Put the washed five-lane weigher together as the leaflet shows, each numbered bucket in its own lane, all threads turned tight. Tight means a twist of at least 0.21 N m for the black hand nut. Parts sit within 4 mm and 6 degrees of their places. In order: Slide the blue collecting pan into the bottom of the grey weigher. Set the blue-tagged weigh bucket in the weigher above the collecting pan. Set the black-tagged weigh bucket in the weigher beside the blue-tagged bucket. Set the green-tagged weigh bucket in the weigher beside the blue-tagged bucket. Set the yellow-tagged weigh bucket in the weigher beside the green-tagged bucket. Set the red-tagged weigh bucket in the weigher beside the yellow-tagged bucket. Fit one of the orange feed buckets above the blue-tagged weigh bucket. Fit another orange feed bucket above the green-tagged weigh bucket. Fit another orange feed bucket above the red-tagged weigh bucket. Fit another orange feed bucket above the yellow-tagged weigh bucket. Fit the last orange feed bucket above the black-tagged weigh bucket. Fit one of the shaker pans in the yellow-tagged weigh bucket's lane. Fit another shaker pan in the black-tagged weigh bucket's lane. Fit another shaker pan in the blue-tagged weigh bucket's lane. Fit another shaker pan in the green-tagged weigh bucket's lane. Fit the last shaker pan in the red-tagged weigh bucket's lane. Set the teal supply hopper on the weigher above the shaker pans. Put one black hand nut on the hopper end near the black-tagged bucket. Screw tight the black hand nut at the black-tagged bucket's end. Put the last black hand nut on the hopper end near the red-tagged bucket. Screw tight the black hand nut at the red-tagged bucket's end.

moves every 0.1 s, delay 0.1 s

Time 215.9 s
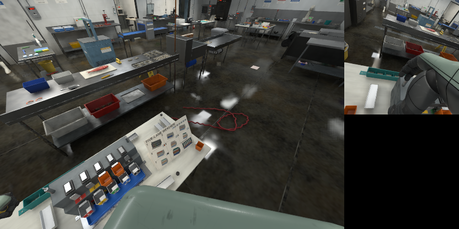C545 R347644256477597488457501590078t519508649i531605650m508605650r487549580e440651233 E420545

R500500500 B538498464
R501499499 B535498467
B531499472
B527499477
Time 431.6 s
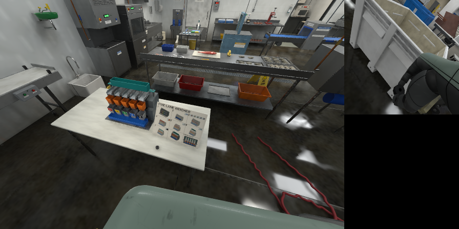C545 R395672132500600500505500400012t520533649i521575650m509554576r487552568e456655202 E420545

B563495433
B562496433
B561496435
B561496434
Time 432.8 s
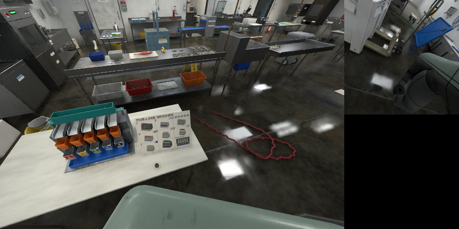C545 R395672132500600500505500400012t520533649i521575650m509554576r487552568e454655203 E420545

B542498458
B539498460
B536498464
R501499500 B533499468
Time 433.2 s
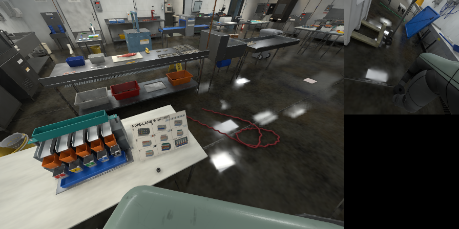C545 R395672132500600500505500400012t520533649i521575650m509554576r487552568e454655203 E420545

B530499471
B527499474
B523499478
B520499482
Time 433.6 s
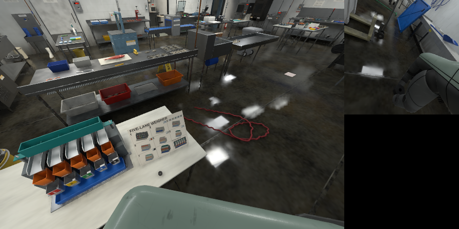C545 R395672132500600500505500400012t520533649i521575650m509554576r487552568e453655204 E420545

R502499499 B517500485
B513500488
B510500490
B506500492
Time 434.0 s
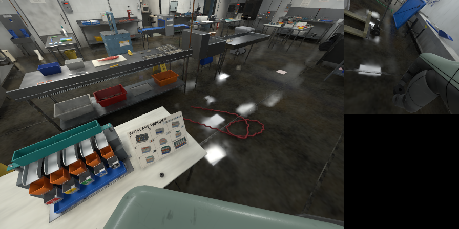C545 R395672131500600500505500400012t520533649i521575650m509554576r487552568e452655204 E420545

hold
hold
hold
hold
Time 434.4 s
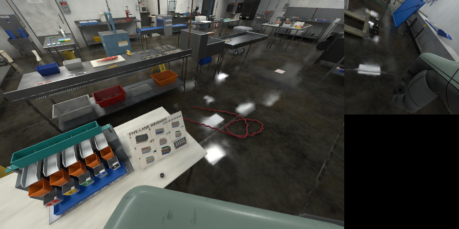C545 R395672131500600500505500400012t520533649i521575650m509554576r487552568e451655204 E420545

hold
hold
hold
hold
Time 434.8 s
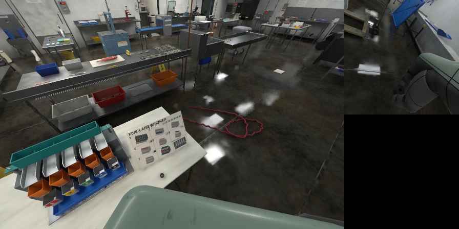C545 R395672131500600500505500400012t520533649i521575650m509554576r487552568e451655204 E420545

E505500
E525500
E557500
E590500
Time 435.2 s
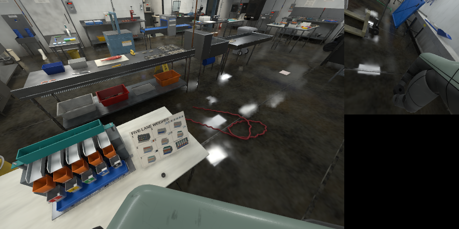C545 R390672138500600500500500400012t520533649i521575650m509554576r487552568e450655207 E423545

E615500
E625500
E618500
E595500
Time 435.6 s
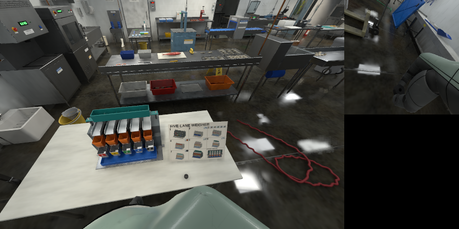C545 R359672211500600500448500415012t520533649i521575650m509554576r487552568e446655239 E455545

E559500
hold
hold
hold
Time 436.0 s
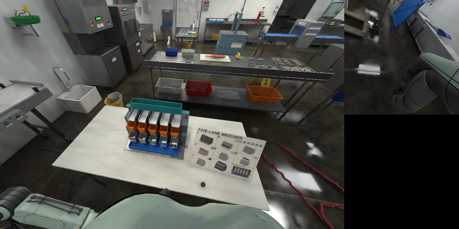C545 R358672241500600500432500427012t520533649i521575650m509554576r487552568e449655251 E466545

hold
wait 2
R501492503500501500500
R504485508499503501500
R509480520497505502500
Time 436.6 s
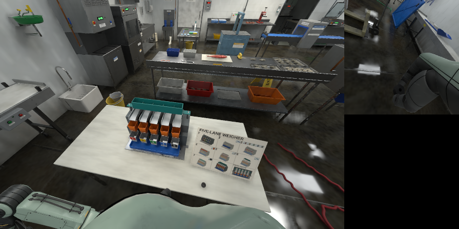C545 R358671242500600500431500428012t520533649i521575650m509554576r487552568e449655252 E467545

R515479532495506503500
R521484544494508504500
R527491551493510504500
R531495553493510505500
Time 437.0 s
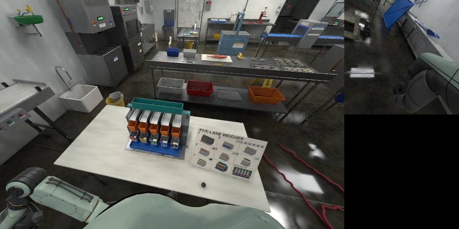C545 R364662255494600494424492435012t520533649i521575650m509554576r487552568e453656257 E467545

R533498552494510505500
R534499552494510505500
R536500550495511505500
R538500549495511504500
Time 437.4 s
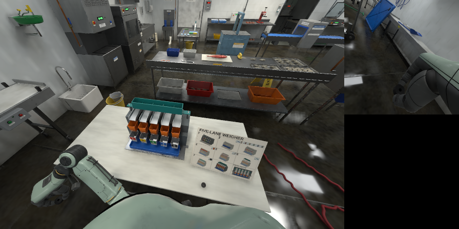C545 R377660278484598485417479449012t520533649i521575650m509554576r487552568e466660264 E467545

R539499548496511504500
R539498547497512504500
R540497546497512504500
R542496545497512504500
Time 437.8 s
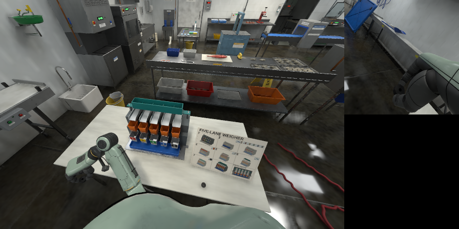C545 R394659299474595482411469466012t520533649i521575650m509554576r487552568e478662267 E467545

R543495544498513503500
R543494542499513503500
R544493541499514503500
R545492540499514502500
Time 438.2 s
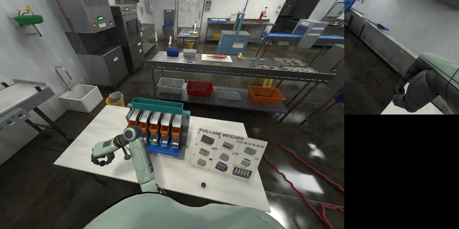C545 R412657318464592485409462485012t520533649i521575650m509554576r487552568e486663270 E467545

R545491539499514502500
R546490538499515501500
R546488537500516501500
R547487535500516500500
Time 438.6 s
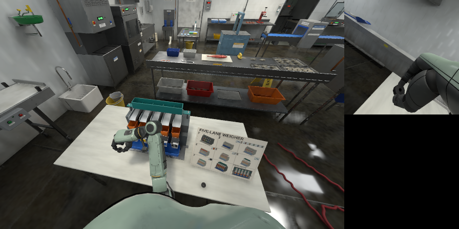C545 R432652336457590491410458506012t520533649i521575650m509554576r487552568e494662273 E467545

R547486534500516499500
R547484534500517499500
R547483533500518499500
R547483532500518498500
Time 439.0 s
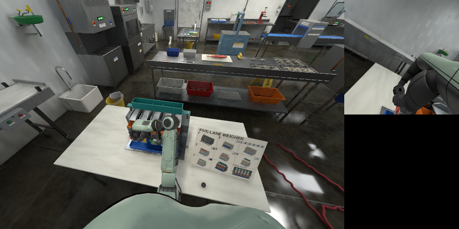C545 R453646351456590502414457528012t520533649i521575650m509554576r487552568e501660279 E467545

R547481531500518497500
R547480531500519496500
R547480530499520496500
R548479529498521496500
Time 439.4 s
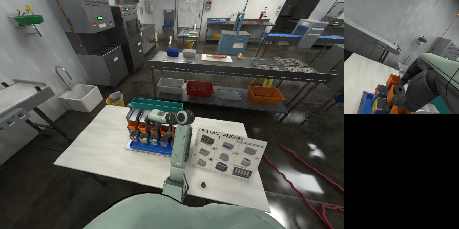C545 R474638365461591513424460551012t520533649i521575650m509554576r487552568e508657285 E467545

R548478529498522495500
R547477529497522494500
R547477529496523493500
R547478529495525493500
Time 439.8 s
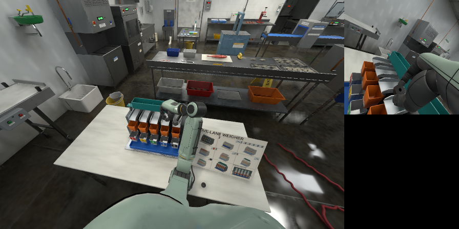C545 R495629378472594520442467574012t520533649i521575650m509554576r487552568e516651295 E467545

R547479529493526493500
R547482529491528493500
R546486529490530493500
R540496527489529493500
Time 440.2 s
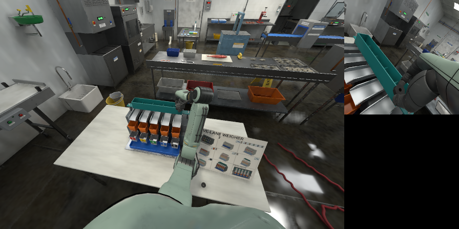C545 R519619392490598516478483596012t520533649i521575650m509554576r487552568e521637310 E467545

R533507524489526495500
R523522518491521496500
R514532512494515497500
R506530506497509498500
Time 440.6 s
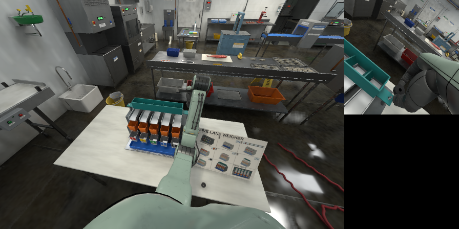C545 R533625401498600502512498599012t520533649i521575650m509554576r487552568e519633314 E467545

R502522503499505498500
R500511501
R499504500
hold
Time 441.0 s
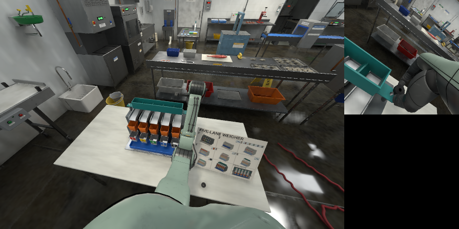C545 R534633402500600500518500598012t520533649i521575650m509554576r487552568e518636312 E467545

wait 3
R499500500
hold
R499500500
hold
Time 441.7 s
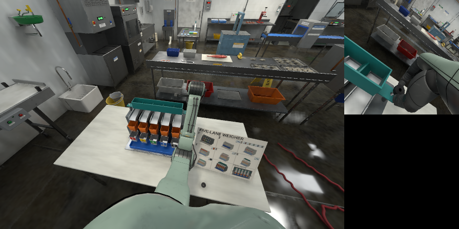C545 R534633402500600500518500598012t520533649i521575650m509554576r487552568e517636312 E467545

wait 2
R500501500
R500503500500501500500
R500505500
R500506500
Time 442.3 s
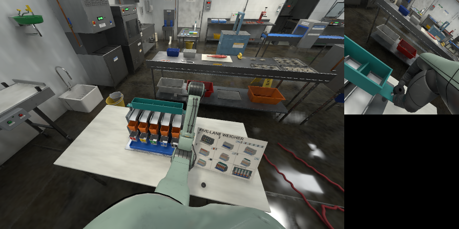C545 R534634402500600500519500598012t520533649i521575650m509554576r487552568e517636312 E467545

R500505500
R500505500
R500506500
R500506500
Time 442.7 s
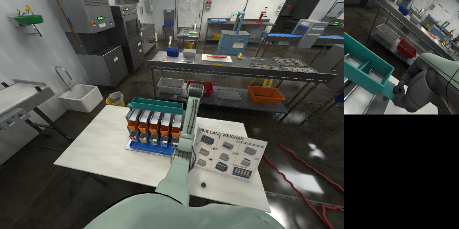C545 R534637402500600500519500598012t520533649i521575650m509554576r487552568e517638311 E467545

R500505500
R500506500
R500504500
hold
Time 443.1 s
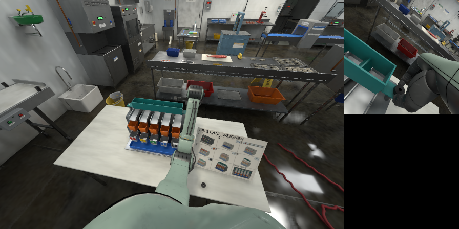C545 R534639402500600500519500598012t520534649i521575650m509554576r487552568e516639309 E467545

hold
Rt501511497i502489497m500500501r500500501
Rt500499500i500501500m500500502r500499502
Rt499495500i500505500m500500503r500499503
Rt495496500i505504500m500500503r500499503
Rt488500500i512499500m500500503
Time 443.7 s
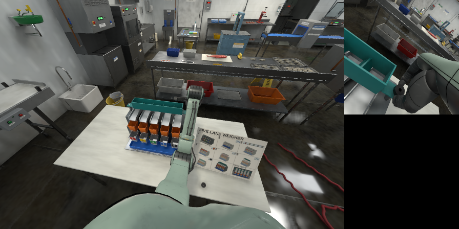C545 R534639402500600500519500598016t519531649i521578650m509554578r487551570e516639309 E467545

Rt484506500i516494500m500500503r500500502
Rt485509500i513491500
Rt494510500i505491499m500500502r500500502
Rt504512500i497489498
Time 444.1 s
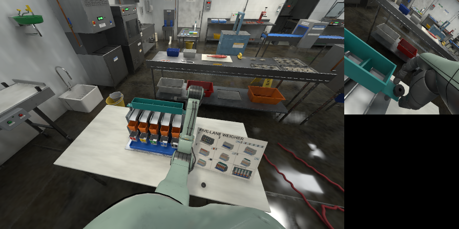C545 R534639402500600500519500598008t501536649i538572650m509554582r487551572e516639309 E467545

Rt511514499i493487496
Rt512508500i493489497m500500501r500500501
Rt512507499i494490497
Rt512507499i494491496
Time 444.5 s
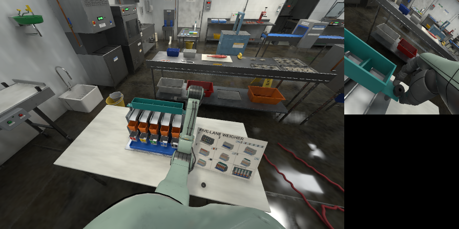C545 R534639402500600500519500598001t505541649i536568650m509554583r487551574e516639309 E467545

Rt512508498i493490495
Rt513509497i492490495
Rt514510497i493490496m500500501
Rt514511497i493489496
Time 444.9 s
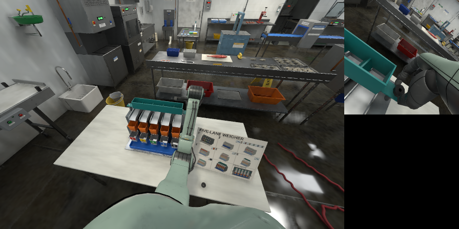C545 R534639402500600500519500598008t509537649i530572650m509554583r487551574e517639309 E467545

Rt513513496i494488495
Rt512514496r500500501
Rt505500499i497500499
Rt503498500i499503500
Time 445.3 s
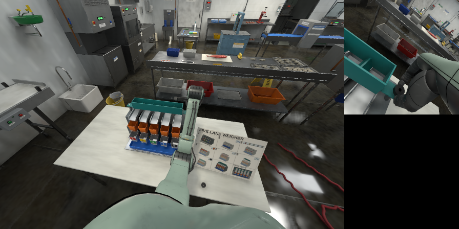C545 R534639402500600500519500598013t518533649i521575650m509554584r487551575e516639309 E467545

Rt502496500i500504500
Rt498498500i503503500
Rt491500500i509500500
Rt485505500i514495500
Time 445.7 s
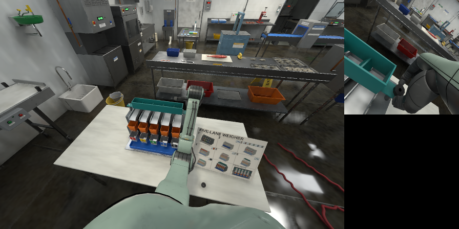C545 R534639402500600500519500598018t518529649i523579650m509554584r487551575e517639309 E467545

Rt484509500i515492500
Rt491510499i509491499
Rt500511499i500490498
Rt509513499i494487497
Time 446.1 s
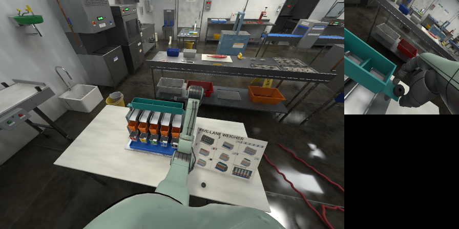C545 R534639402500600500519500598005t501538649i539570650m509554584r487551575e516639309 E467545

Rt511513499i492486496
Rt512508500i493489497
Rt512508499i493490496
Rt513508499i493490496
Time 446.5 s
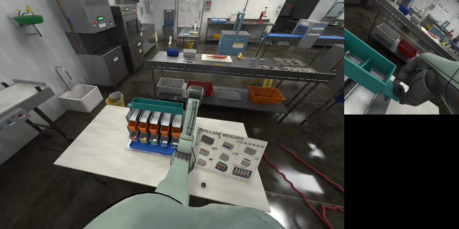C545 R534639402500600500519500598002t504540649i536569651m509554584r487551575e516639309 E467545

Rt514508498i493490495
R500501499t515510497i493490495
Rt515511497i493489495
Rt514512496i493488495
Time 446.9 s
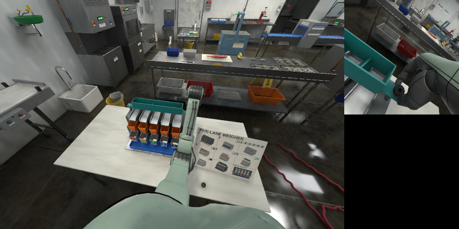C545 R534639402500600500519500598009t510536649i530574651m509554584r487551575e516639309 E467545

Rt513514496i495486495
hold
Rt502498500i498501500
Rt499495500i499504500
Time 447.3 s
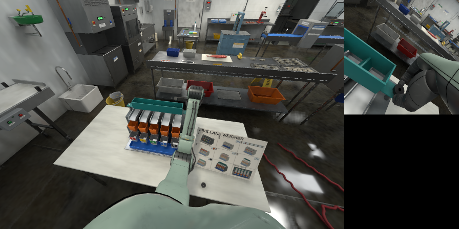C545 R534639402500600500519500598012t520534649i521576650m509554584r487551575e516639309 E467545

Ri501504500
Rt493498500i506501500
Rt487503500i513497500
Rt483508500i515493500
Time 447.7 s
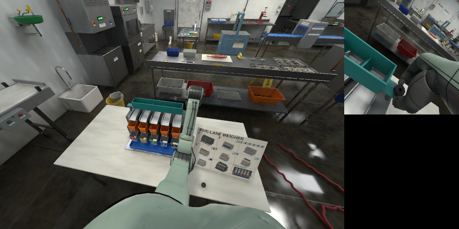C545 R534639402500600500519500598018t516529649i525579650m509554584r487551575e516639309 E467545

Rt487510499i512491499
Rt496510499i504491499
Rt506512499i496488498
Rt511513499i492486497
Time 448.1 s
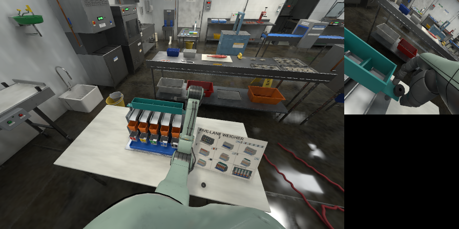C545 R534639402500600500519500598002t502540648i538569650m509554584r487551575e516639309 E467545

Rt512508500i493490497
hold
Rt512507499i494491496
Rt513508498i494490495
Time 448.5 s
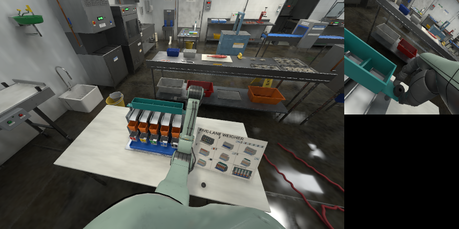C545 R534639402500600500519500598003t506540649i535569651m509554584r487551575e516639309 E467545

Rt513509497i493490495
Rt513510497i492489495
Rt513511496i493489495
Rt512512496i494487495
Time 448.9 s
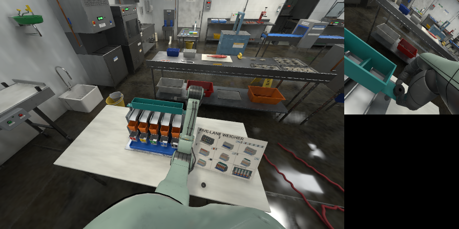C545 R534639402500600500519500598010t512535649i527574651m509554584r487551575e516639309 E467545

Rt511514496i497487496
Rt504499500i497500500
Rt501497500i499503500
Rt500495500i500504500
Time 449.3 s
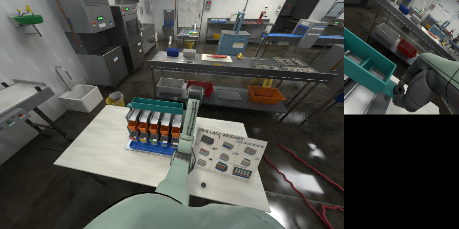C545 R534639402500600500519500598014t519533649i521576651m509554584r487551575e516639309 E467545

Rt496497499i504502499
Rt489501500i510499500
Rt484506500i515495500
R500500500t485509500i514492500
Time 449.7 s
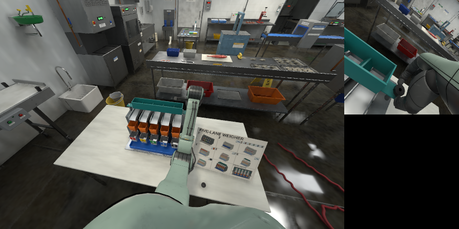C545 R534639402500600500519500598016t509531649i531577650m509554584r487551575e516639309 E467545

Rt493510499i508491499
Rt503511499i499489498
Rt509513499i493487497
Rt511512499i492487496
